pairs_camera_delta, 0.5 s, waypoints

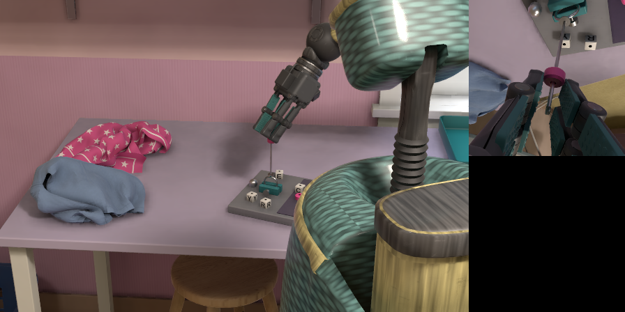R 77 -60 1748, -54 84 6, 48 37 -80, 19. Camera 870, -1 -90 -43

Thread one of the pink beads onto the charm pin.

position x=+0 y=+70 z=+33 rotation rx=+0.1 ry=+0.0 rz=+0.0 grip=-6
